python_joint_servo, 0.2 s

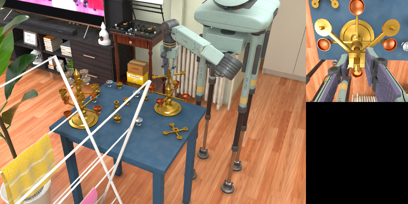R joints -27 114 55 127 49 100 -113, 418 -218 240, 0 0 -100, 1 -100 0, 30. Torso joints 616. Base. Camera 1770 406 1044, -73 -39 -56, -47 88 0
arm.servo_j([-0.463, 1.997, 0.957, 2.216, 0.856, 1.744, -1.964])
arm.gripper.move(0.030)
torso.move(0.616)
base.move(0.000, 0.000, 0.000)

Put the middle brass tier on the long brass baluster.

arm.servo_j([-0.469, 1.967, 1.011, 2.279, 0.907, 1.693, -1.977])
arm.gripper.move(0.000)
